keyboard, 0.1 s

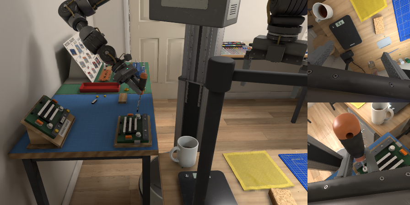R -53 412 894, 69 66 -30, -41 1 -91, 27. L 298 227 525, 0 100 0, 81 0 -59, 110. Camera 590, 1 47 88, 100 -2 0

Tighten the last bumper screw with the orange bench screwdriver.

R> d4 r1 s3 k1 e1 l2 x27
